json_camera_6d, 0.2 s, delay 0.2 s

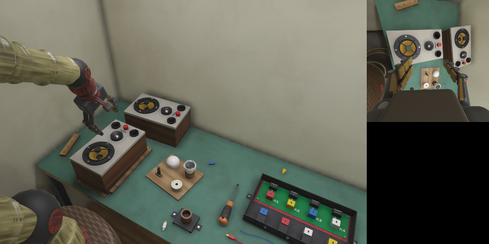R -283 -9 1006, 7 46 89, 53 -77 35, 90. Base. Camera 954, 0 -76 -65
{"arm": {"position": [-0.283, -0.009, 1.006], "rotation": [-0.845, -0.447, 0.293, 0.530, -0.770, 0.355], "gripper": 0.090}, "base": [0.000, 0.000, 0.000]}

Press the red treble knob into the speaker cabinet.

{"done": true}
